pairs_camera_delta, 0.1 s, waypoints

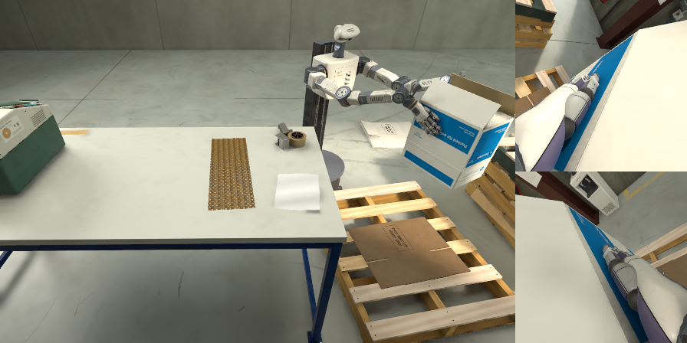R 944 -289 1687, 97 14 20, -4 90 -44, 29, tips 51 105 74, 27 144 97, 5 153 102, -18 145 98, -40 125 83. L 1056 -325 1736, -60 64 -47, -76 -64 10, 28, tips 51 -105 74, 27 -144 97, 4 -153 102, -18 -145 98, -40 -123 85. Base. Camera 1892, 0 -80 -60

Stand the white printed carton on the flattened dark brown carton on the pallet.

R: position x=+7 y=+24 z=+30 rotation rx=+0.1 ry=-1.0 rz=-1.9 grip=-1 thumb thumb_x=+0 thumb_y=+0 thumb_z=+1 index index_x=+0 index_y=+4 index_z=-8 middle middle_x=+1 middle_y=-7 middle_z=+8 ring ring_x=+0 ring_y=-4 ring_z=+4 little little_x=+0 little_y=-1 little_z=+1 | L: position x=-10 y=+31 z=+20 rotation rx=-0.8 ry=+1.1 rz=+1.7 grip=-14 thumb thumb_x=+1 thumb_y=+1 thumb_z=+0 index index_x=+0 index_y=+3 index_z=+3 middle middle_x=+1 middle_y=+8 middle_z=+8 ring ring_x=+1 ring_y=+4 ring_z=+4 little little_x=-1 little_y=+0 little_z=+0 | base forward=+0 left=-1 turn_left=+0.0
